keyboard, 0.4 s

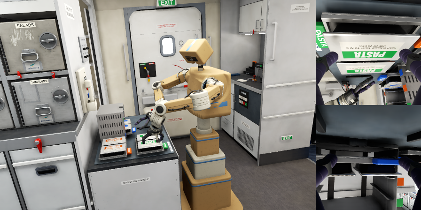R -203 654 1580, -81 47 -36, 41 1 -91, 90, tips 0 -54 146, 0 53 147. L -84 618 1234, -21 82 52, -95 -5 -30, 90, tips 0 54 146, 0 -53 147. Base. Camera 713, -2 30 95, 100 8 0

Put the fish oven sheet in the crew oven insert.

L> d5 f5 s34 i1 e7 l2
